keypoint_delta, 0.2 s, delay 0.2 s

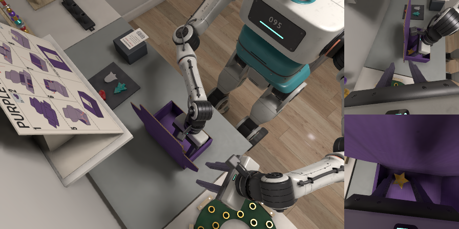R 24 945 273, -26 94 -23, -68 -1 73, 66. L 100 750 140, -46 84 29, 51 -2 86, 50. Base. Camera 1767, 0 91 41, 100 0 0

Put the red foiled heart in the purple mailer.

R502477504504499496498499503 L500500500 B500500500
